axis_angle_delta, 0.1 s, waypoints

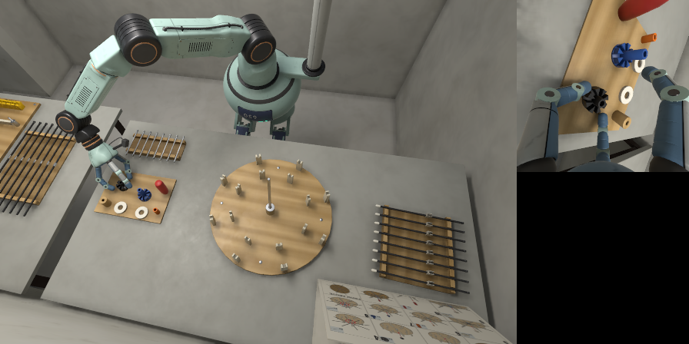R 447 -390 39, 40 47 -79, 91 -11 40, 82, tips 0 -28 146, 61 35 148, -42 24 146. Base. Camera 790 216 929, -46 -14 -88, -20 98 -5

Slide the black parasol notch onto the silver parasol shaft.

position: 0.4 0.3 -0.6; rotation: -0.73 0.15 -0.67 0.1; gripper: 8.3; thumb: 0.0 0.0 0.0; index: 0.1 0.0 0.0; middle: 0.0 0.0 0.0
base: -0.1 0.0 0.0
